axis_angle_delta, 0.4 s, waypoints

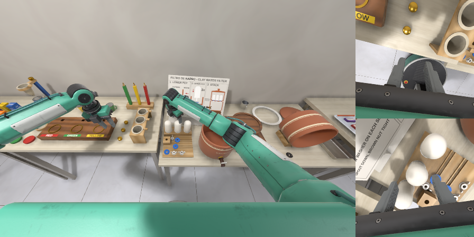R 669 8 169, 12 -15 -98, -76 -65 0, 63. L 528 368 273, 4 -10 -99, 12 -99 10, 35. Base. Head 0 48. Camera 135 3 769, 67 0 -75, 0 -100 0

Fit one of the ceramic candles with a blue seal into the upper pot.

right position: 0.2 -0.9 -7.1; rotation: -0.90 -0.40 0.20 0.6
left position: 0.0 0.0 0.0
base: 0.0 0.0 0.0
